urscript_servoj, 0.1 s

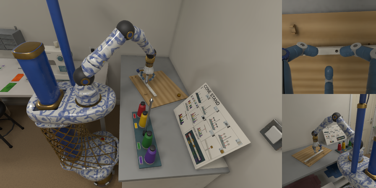R joints -19 40 18 96 -15 47 -34, 476 263 924, -2 0 -100, 21 98 0, 46, tips 0 -31 133, 27 15 132, -27 15 132. Torso joints 577. Base. Camera 274 -671 1603, 13 74 -66, 99 -10 9
servoj([-0.3243, 0.7005, 0.3211, 1.6737, -0.2635, 0.8247, -0.6002])
rq_move(173)
set_thumb([0.000, -0.031, 0.133])
set_index([0.027, 0.015, 0.132])
set_middle([-0.027, 0.015, 0.132])
set_torso([0.577])
set_base([0.000, 0.000, 0.0000])

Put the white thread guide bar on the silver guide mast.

servoj([-0.3641, 0.7655, 0.3140, 1.6295, -0.2864, 0.7889, -0.5857])
rq_move(172)
set_index([0.027, 0.016, 0.132])
set_middle([-0.027, 0.015, 0.133])
